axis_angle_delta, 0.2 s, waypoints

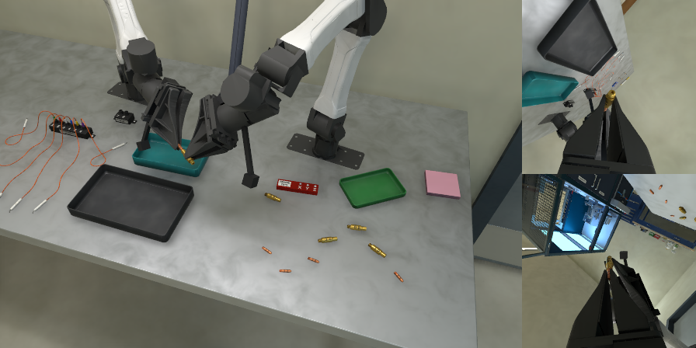R 361 56 181, 51 86 -6, -72 38 -58, 5. L 380 107 187, 29 -80 -52, 57 -29 77, 11. Camera 861 480 763, -62 -29 -73, -42 91 0

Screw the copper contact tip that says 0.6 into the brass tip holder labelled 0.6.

right position: -0.2 0.1 -0.1; rotation: 0.50 0.87 -0.05 24.6; gripper: 0.2
left gripper: 0.6
